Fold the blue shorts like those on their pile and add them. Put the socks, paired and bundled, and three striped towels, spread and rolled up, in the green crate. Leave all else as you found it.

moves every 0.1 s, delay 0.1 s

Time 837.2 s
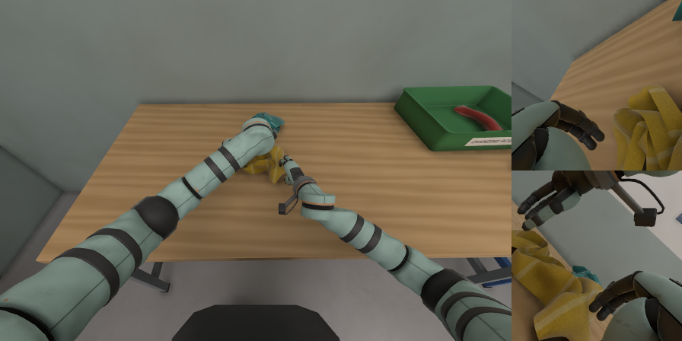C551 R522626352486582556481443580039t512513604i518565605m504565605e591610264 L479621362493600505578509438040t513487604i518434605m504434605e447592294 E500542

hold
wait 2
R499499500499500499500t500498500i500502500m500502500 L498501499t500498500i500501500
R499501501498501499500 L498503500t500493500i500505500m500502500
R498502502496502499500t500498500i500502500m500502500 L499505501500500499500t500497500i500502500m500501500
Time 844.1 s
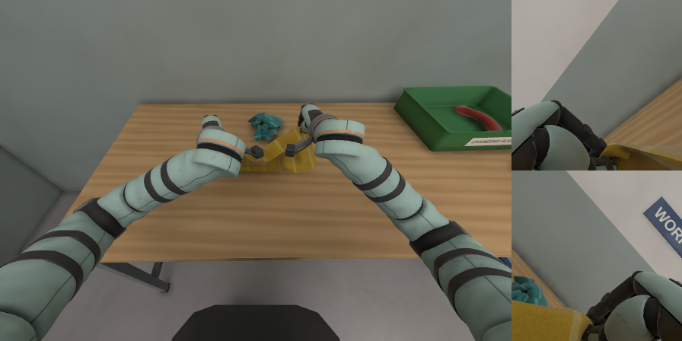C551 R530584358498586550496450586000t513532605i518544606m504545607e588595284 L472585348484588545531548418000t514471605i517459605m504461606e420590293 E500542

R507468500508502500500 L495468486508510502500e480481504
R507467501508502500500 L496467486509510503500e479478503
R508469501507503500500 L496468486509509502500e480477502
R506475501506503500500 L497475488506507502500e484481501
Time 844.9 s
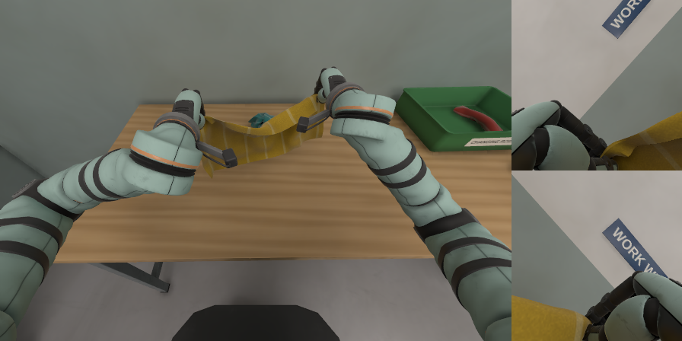C551 R536561360502575567502433574000t513532605i518544606m504545607e589589289 L469561338494575566508567426000t514471605i517459605m504461606e407577295 E500542

hold
hold
hold
hold
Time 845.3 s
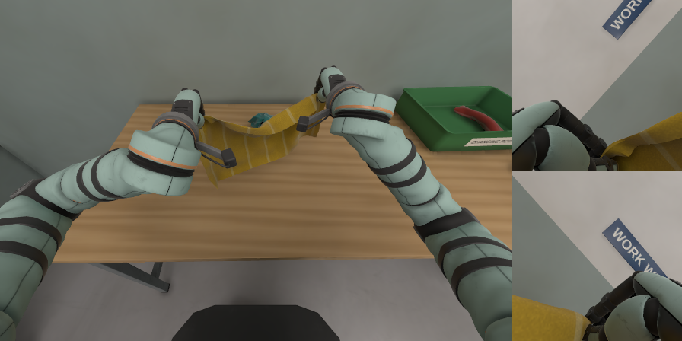C551 R536561360502575567502433574000t513532605i518544606m504545607e589588289 L469561338494574567507567426000t514471605i517459605m504461606e406576295 E500542

L501499498
hold
hold
L500498499
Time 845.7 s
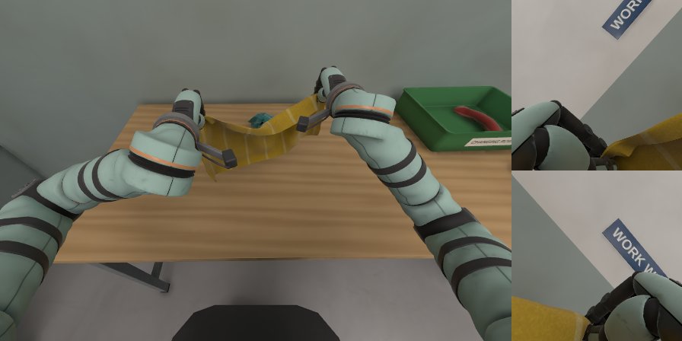C551 R536561360502575567502433575000t513532605i518544606m504545607e589588289 L469561338494574567507567426000t514471605i517459605m504461606e407576295 E500542

hold
hold
hold
hold
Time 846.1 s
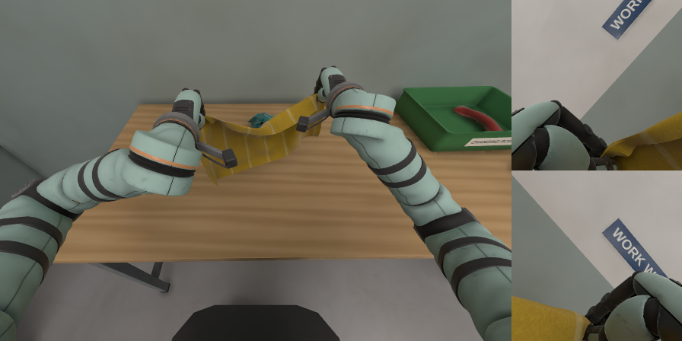C551 R536561360502575567502433575000t513532605i518544606m504545607e589588289 L469561338494574567507567426000t514471605i517459605m504461606e407576295 E500542

hold
hold
hold
hold
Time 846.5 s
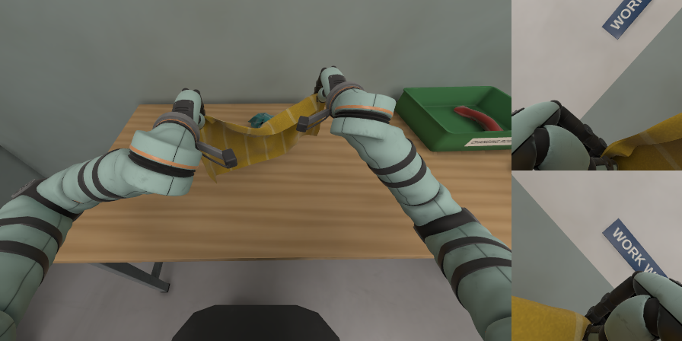C551 R536561360502575567502433575000t513532605i518544606m504545607e589588289 L469561338494574567507567426000t514471605i517459605m504461606e407576295 E500542

hold
hold
hold
hold
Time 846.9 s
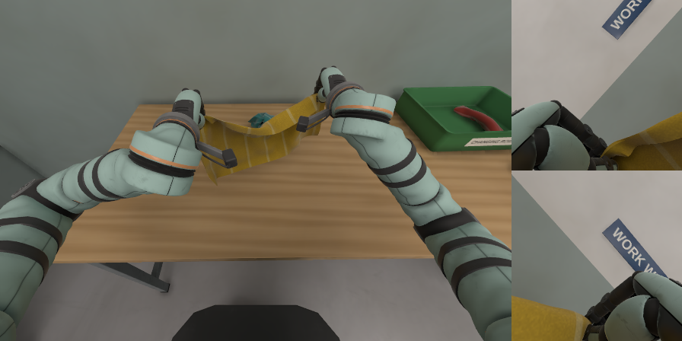C551 R536561360502575567502433575000t513532605i518544606m504545607e589588289 L469561338494574567507567426000t514471605i517459605m504461606e407576295 E500542

hold
hold
hold
hold
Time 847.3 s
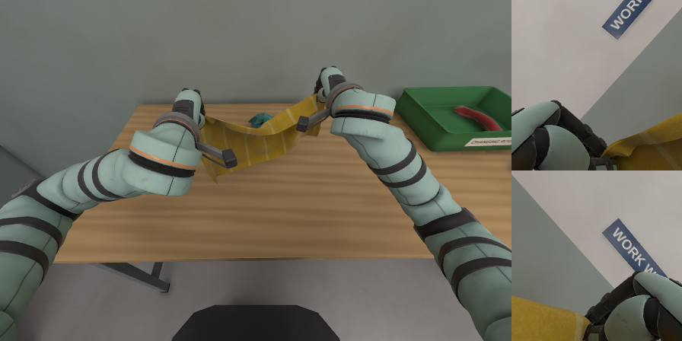C551 R536561360502575567502433575000t513532605i518544606m504545607e589588289 L469561338494574567507567426000t514471605i517459605m504461606e407576295 E500542

hold
B499498501
B498493505
B496486511
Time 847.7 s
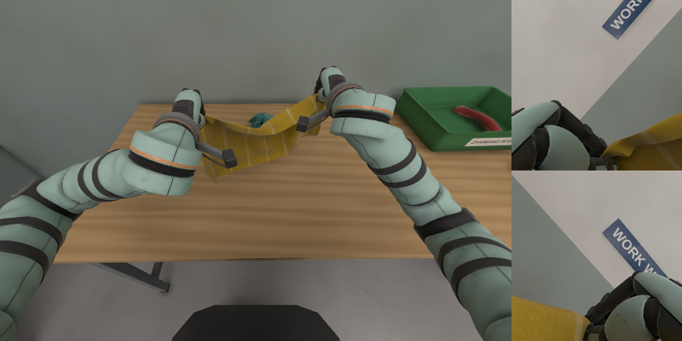C551 R536561360502575567502433575000t513532605i518544606m504545607e589588288 L470561338494574567507567426000t514471605i517459605m504461606e407576294 E500542

B493479517
B491472522
B489466527
B487460531
